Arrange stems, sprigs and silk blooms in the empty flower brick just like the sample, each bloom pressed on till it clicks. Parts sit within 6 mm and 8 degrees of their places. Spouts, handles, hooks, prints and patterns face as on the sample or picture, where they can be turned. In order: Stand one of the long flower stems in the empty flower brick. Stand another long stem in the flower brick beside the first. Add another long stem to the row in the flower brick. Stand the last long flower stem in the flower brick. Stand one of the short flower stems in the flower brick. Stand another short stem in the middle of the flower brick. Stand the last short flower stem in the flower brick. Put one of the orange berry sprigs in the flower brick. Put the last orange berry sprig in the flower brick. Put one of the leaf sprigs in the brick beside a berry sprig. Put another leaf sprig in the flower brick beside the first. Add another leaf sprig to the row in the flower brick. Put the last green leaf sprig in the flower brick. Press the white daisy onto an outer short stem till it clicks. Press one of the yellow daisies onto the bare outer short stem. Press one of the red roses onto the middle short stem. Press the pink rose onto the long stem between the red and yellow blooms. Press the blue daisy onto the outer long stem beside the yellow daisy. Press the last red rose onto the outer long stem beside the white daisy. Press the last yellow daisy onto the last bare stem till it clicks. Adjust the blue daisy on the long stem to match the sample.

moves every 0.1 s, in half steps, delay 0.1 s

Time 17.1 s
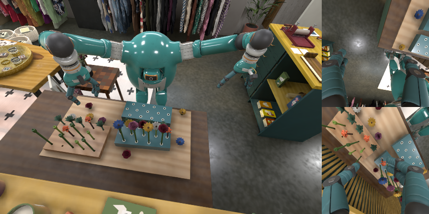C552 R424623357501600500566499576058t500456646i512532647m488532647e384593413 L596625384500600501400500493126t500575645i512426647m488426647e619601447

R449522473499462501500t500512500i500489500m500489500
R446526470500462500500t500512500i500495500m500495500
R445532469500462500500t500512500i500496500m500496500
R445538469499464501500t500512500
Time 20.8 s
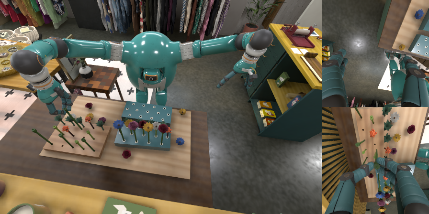C552 R406627345500600500515500599004t500489645i512511646m488510646e384597411 L595625384501600501400501493126t500575645i512426647m488426647e619601447

R594472547e515468511
R598492549e514480504
R599502548501500499500e516486499
R600508545e523486493
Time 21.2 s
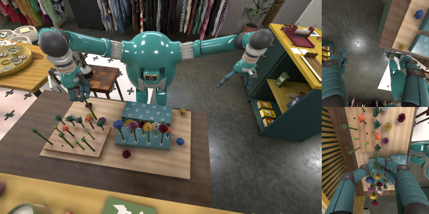C552 R426619355499600499515501599004t500489645i512511646m488510646e388589413 L595625384501600501400501493126t500575645i512426647m488426647e619601447

R604506541
R604506535
R608502527
R610500517
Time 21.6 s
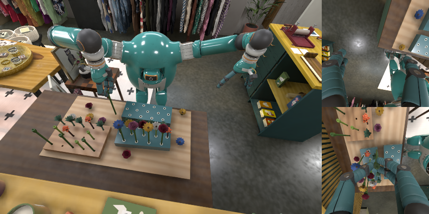C552 R449621364499600500515500599004t500489645i512511646m488510646e395586410 L595625384501600501400501493126t500575645i512426647m488426647e619601447

R610500509e578478476
R611506507
R610514509
R607524511
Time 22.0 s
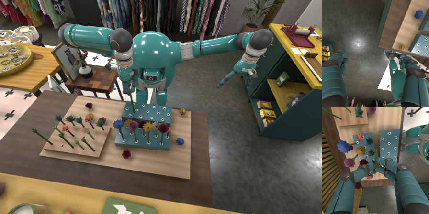C552 R470621367500600500515500599004t500489645i512511646m488510646e411582405 L595625384501600501400501493126t500575645i512426647m488426647e619600447

R606528513
R605534515
R601538517
R591542517
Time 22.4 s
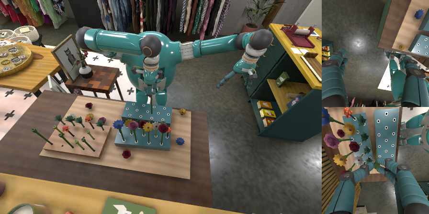C552 R497628370500600500515500599004t500489645i512511646m488510646e430583400 L595625384501600501400501493126t500575645i512426647m488426647e619600447

R578544515
R552540510
R525530504
R508516500
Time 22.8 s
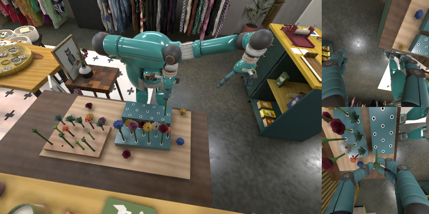C552 R514637374500600500515500599004t500489645i512511646m488510646e444586399 L596625384501600501400501493126t500575645i512426647m488426647e619600447

hold
hold
hold
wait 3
R491506502499500501500
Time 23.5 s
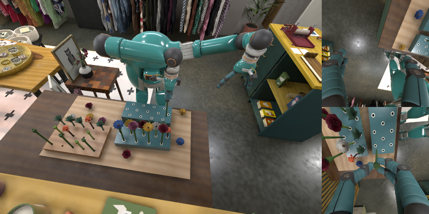C552 R515639374500600500515500599004t500489645i512511646m488510646e444587398 L595625384501600501400501493126t500575645i512426647m488426647e619600447

R483512502496500504500
R483518502
R490522501499500501500
R494524500
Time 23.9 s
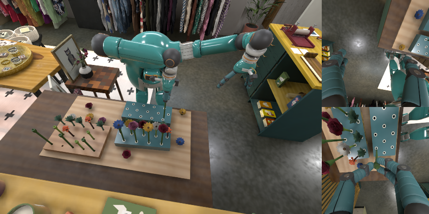C552 R512641374498600498515502599004t500489645i512511646m488510646e442587398 L595625384500600501400501493126t500575645i512426647m488426647e619600447

R497522500
R500518500
R500516500501500501500
hold
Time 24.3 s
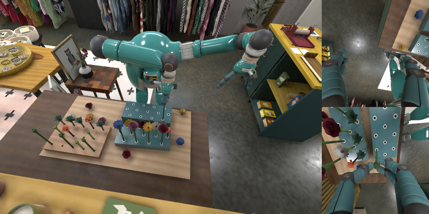C552 R512646374498600498515502599004t500489645i512511646m488510646e441588397 L595625384500600501400501493126t500575645i512426647m488426647e619600447

hold
R501500501
hold
R500500500
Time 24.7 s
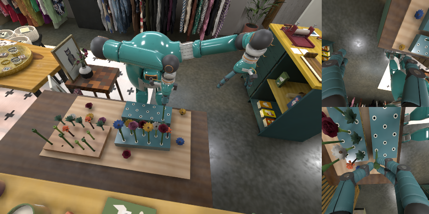C552 R512647374497600499515502599004t500489645i512511646m488510646e441589396 L595625384501600501400501493126t500575645i512426647m488426647e619600447

hold
R500508500
R500522500
R500532500500500497500t500504499i500496499m500497499
R500534500t500499500i500499500m500499500
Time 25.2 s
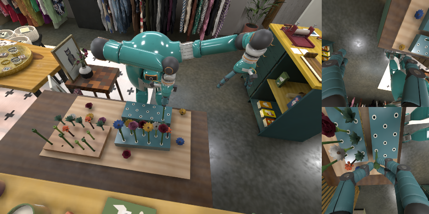C552 R512649374497600499515502599004t500489645i512511646m488510646e441590396 L595625384501600501400501493126t500575645i512426647m488426647e619600447

R501526501t500499500i500502500m500502500
R501514504t500497500i500503500m500503500
R503506506t500497500i500504500m500504500
R501506504t500493500i500507500m500507500
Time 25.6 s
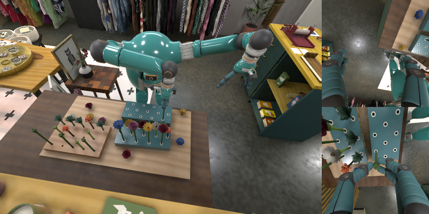C552 R512655375499600498515502599009t500487646i512513647m488512647e440592395 L595625384501600501400501493126t500575645i512426647m488426647e619600447

R500494503i500505500
R500472500t500496500
R486458494
R461456484
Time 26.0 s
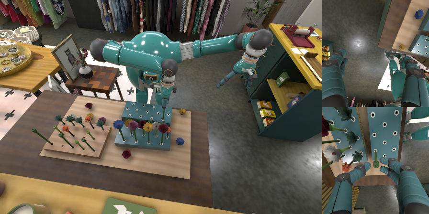C552 R512651375499600498515502599020t500481646i512518647m488518647e440591395 L595625384501600501400501493126t500575645i512426647m488426647e619600447

R435460470
R416468460501500499500
R405474454
R403478452
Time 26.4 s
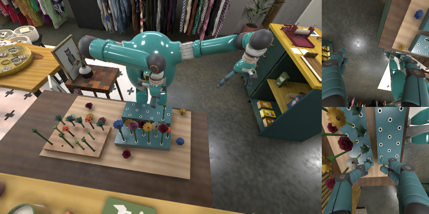C552 R496644368500600499515501599021t500480646i512518647m488518647e429589396 L595625384500600501400500493126t500575645i512426647m488426647e619600447

R403480452
R403482452
R402486448
R404492444e456508510
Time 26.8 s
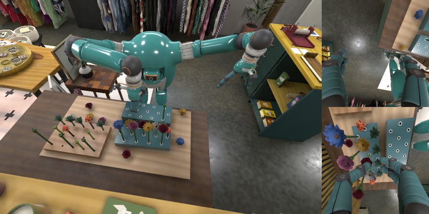C552 R475639357500600499515501599021t500480646i512518647m488518647e414590398 L595625384500600501400500493126t500575645i512426647m488426647e619600447

R407496444
R407494444
R405494445500500500500
R402496445
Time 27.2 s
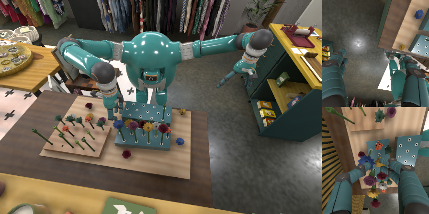C552 R454638345500600499515501599021t500480646i512518647m488518647e405593399 L595625384500600501400501493126t500575645i512426647m488426647e619601447

R404498444
R405500445
R408506448
R416514452
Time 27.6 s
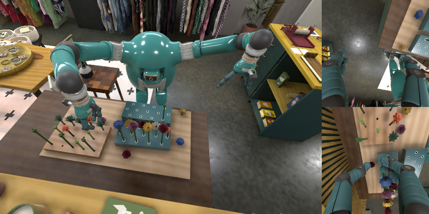C552 R435637334500600500515500599021t500480646i512518647m488518647e401597399 L595625384500600501400501493126t500575645i512426647m488426647e619601447

R437520463
R464524478
R483520491
hold
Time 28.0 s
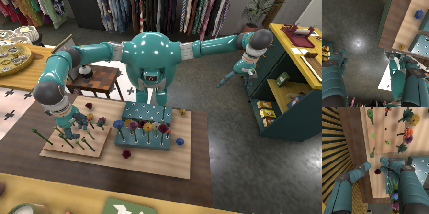C552 R421642326500600500515500599021t500480646i512518647m488518647e402602396 L595625384501600501400501493126t500575645i512426647m488426647e619601447

hold
hold
hold
hold
R496514490
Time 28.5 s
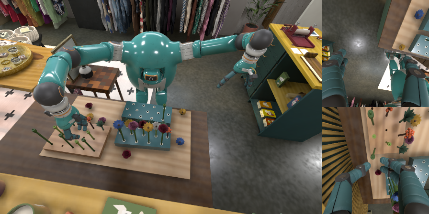C552 R420643326500600500515500599021t500480646i512518647m488518647e401602396 L595625384501600501400501493126t500575645i512426647m488426647e619601447

R492528483
R494546484
R498556491t500505500i500495500m500496500
R499550499t500506500m500495500e487512498
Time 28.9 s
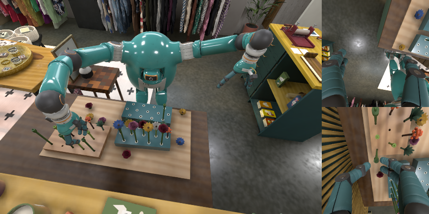C552 R419650323500600500515500599021t500480646i512518647m488518647e402605394 L595625384501600501400501493126t500575645i512426647m488426647e619601447

R499532501t500506500i500494500m500495500
R500516500t500506500i500494500m500495500
R500508500t500506500i500494500m500495500
Rt500506500i500494500m500495500
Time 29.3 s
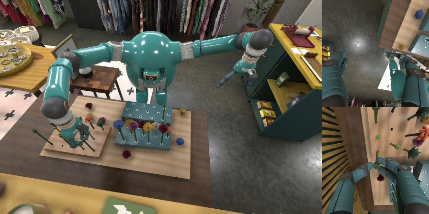C552 R419657323500600500515500599007t500488646i512512647m488513647e400607395 L595625384500600501400501493126t500575645i512426647m488426647e619600447

Rt500503499i500498499m500498499
Rt500506497i500496498m500496498
Rt500509495i500494496m500493496
Rm500493497
Rt500509496i500493497m500492497
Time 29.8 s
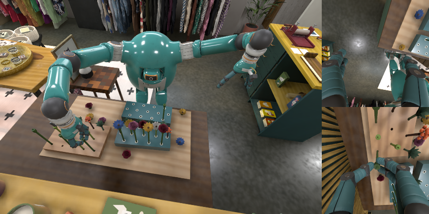C552 R419656323500600500515500599004t500490646i512510646m488512646e400607395 L595625384501600501400501493126t500575645i512426647m488426647e619600447

R500496500
R500480500
R501462501
R505450509
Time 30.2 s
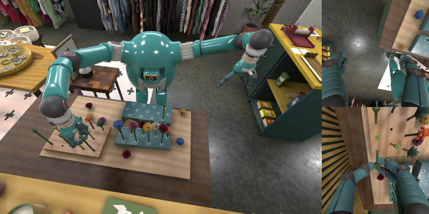C552 R419653323500600500515500599003t500490645i512510646m488511646e400607395 L595625384501600501400501493126t500575645i512426647m488426647e619600447

R512444522
R526440547
R540442569
R548446580
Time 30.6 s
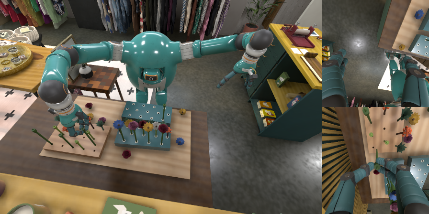C552 R423641330500600499515501599003t500490645i512510646m488511646e399601398 L595625384500600501400501493126t500575645i512426647m488426647e619600447

R551450583
R552452582
R555454582e490466531
R562458581
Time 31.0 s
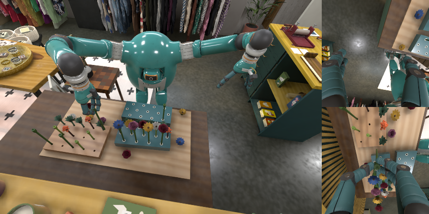C552 R435630348499600499515501599003t500490645i512510646m488511646e393594406 L595625384500600501400501493126t500575645i512426647m488426647e619600447

R565464578
R573472572504500499500
R584482564
R594500550
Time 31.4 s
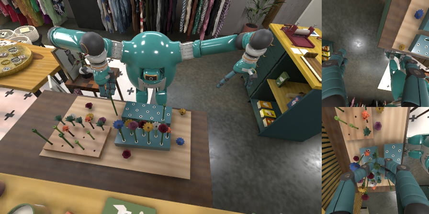C552 R448623363499600499515501599003t500490645i512510646m488511646e394587410 L595625384501600501400501493126t500575645i512426647m488426647e619600447

R599516535e552482483
R601526519e562484479
R604532511
R604532511
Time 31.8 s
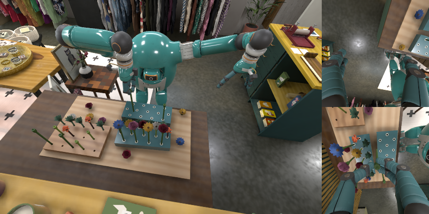C552 R472627372499600500515500599003t500490645i512510646m488511646e405583407 L595625384501600501400501493126t500575645i512426647m488426647e619600447

R603530512499500499500
R593532516
R577536517
R548536511
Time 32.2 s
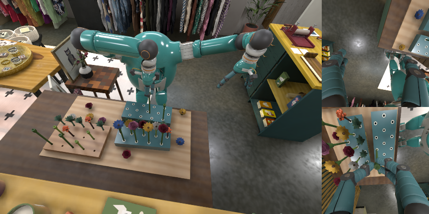C552 R491633375499600500515500599003t500490645i512510646m488511646e422583401 L595625384501600501400501493126t500575645i512426647m488426647e619600447

R522530504
R506518500
hold
hold
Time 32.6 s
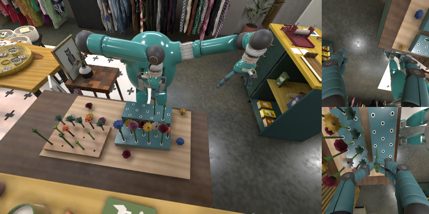C552 R498639376500600500515500599003t500490645i512510646m488511646e427585399 L595625384501600501400501493126t500575645i512426647m488426647e619600447

hold
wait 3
R489504499
R480510499499500501500
R482516498
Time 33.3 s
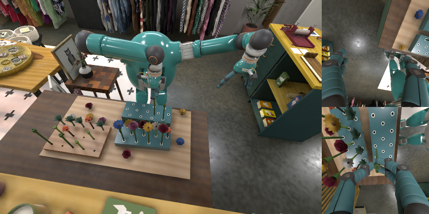C552 R497639376500600500515500599003t500490645i512510646m488511646e426585399 L595625384500600501400501493126t500575645i512426647m488426647e619600447

R487522498499500501500
R494524500
R499520501
R500518500
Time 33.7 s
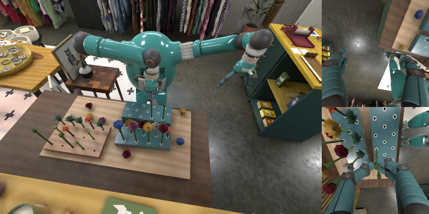C552 R494644376499600498515502599003t500490645i512510646m488511646e423586398 L595625384500600501400501493126t500575645i512426647m488426647e619600447

R500516500e500500500
R500510500
hold
hold
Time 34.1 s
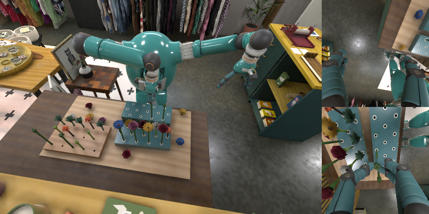C552 R494647376499600499515502599003t500490645i512510646m488511646e423587398 L595625384501600501400501493126t500575645i512426647m488426647e619600447

R500514500
R501530501501500499500
R501536501t500504498i500497499m500496499
R500530500t500497500i500504500m500502500
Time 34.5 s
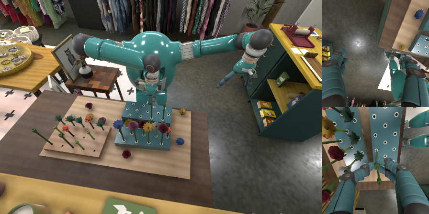C552 R494649376499600499515501599003t500490645i512510646m488511646e423588397 L595625384501600501400501493126t500575645i512426647m488426647e619600447

R501520501t500491500i500508500m500506500
R501510504t500491500i500509500m500507500
R501504504t500493500m500506500
R500500503t500497500i500503500m500503500
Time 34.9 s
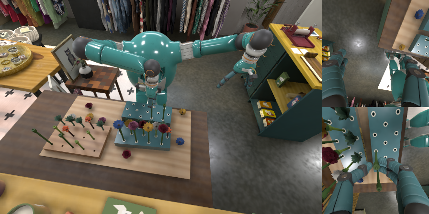C552 R495655376500600499515501599013t500485645i512514646m488515646e423590396 L595625384501600501400501493126t500575645i512426647m488426647e619600447

R500484503
R497466500
R478456490
R452454479
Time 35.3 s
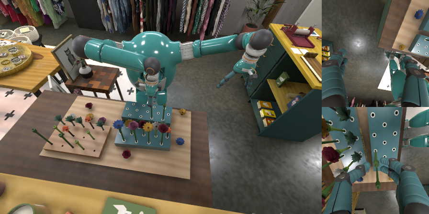C552 R494652377500600499515501599021t500480645i512519646m488519647e422589397 L595625384501600501400501493126t500575645i512426647m488426647e619600447

R427460469m500499500
R410466463501500499500
R402472459e431504522
R402476459
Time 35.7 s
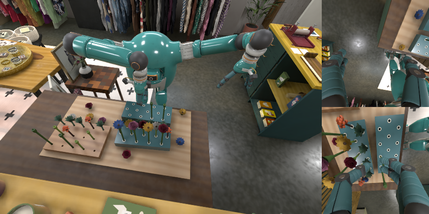C552 R480643371500600499515500599021t500480645i512519646m488518647e411588400 L595625384500600501400500493126t500575645i512426647m488426647e619600447

R404478460
R403482458
R402482457
R400484455
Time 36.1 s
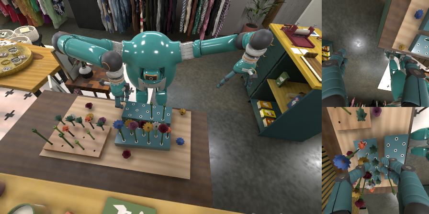C552 R458638362501600500515500599021t500480645i512519646m488518647e398590405 L595625384500600501400500493126t500575645i512426647m488426647e619600447

R403490452
R405494451e474512513
R406500450e481510509
R405504448e489512499
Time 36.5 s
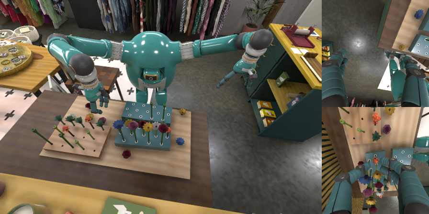C552 R439635353501600500515500599021t500480645i512519646m488518647e390594408 L595625384500600501400501493126t500575645i512426647m488426647e619600447

R405504448
R405504448
R403504450
R405506451
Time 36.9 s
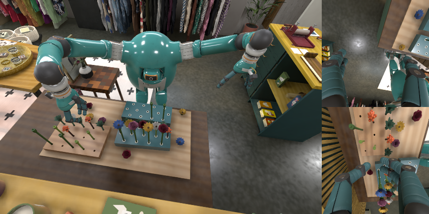C552 R418636341501600500515500599021t500480645i512519646m488518647e388597407 L595625384500600501400501493126t500575645i512426647m488426647e619600447

R413514454
R426524462
R452526476
R477524489
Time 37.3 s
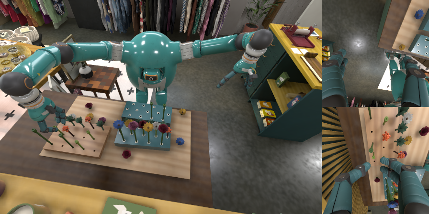C552 R396639330501600501515499599021t500480645i512519646m488518647e392602402 L595625384501600501400501493126t500575645i512426647m488426647e619600447

R492514497
R499504499499500501500
hold
hold
